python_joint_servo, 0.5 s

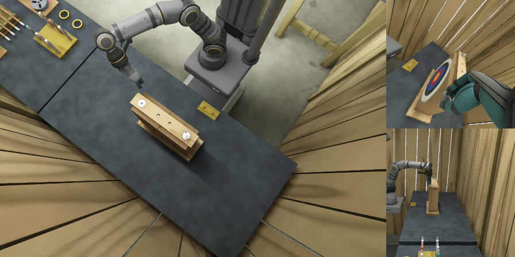R joints 59 23 38 69 24 98 -95, 435 -120 327, -1 2 -100, 26 96 1, 11, tips 13 24 104, 18 46 105, 3 49 105. Torso joints 495. Base. Camera 613 281 1296, -16 -11 -98, -60 80 0
arm.servo_j([1.026, 0.398, 0.659, 1.206, 0.416, 1.710, -1.655])
arm.gripper.move(0.011)
arm.move_thumb(0.013, 0.024, 0.104)
arm.move_index(0.018, 0.046, 0.105)
arm.move_middle(0.003, 0.049, 0.105)
torso.move(0.495)
base.move(0.000, 0.000, 0.000)

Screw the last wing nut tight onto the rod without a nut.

arm.servo_j([0.851, 0.299, 0.634, 1.235, 0.408, 1.386, -1.157])
arm.gripper.move(0.000)
arm.move_thumb(0.015, 0.039, 0.099)
arm.move_index(0.017, 0.037, 0.102)
arm.move_middle(0.004, 0.044, 0.103)
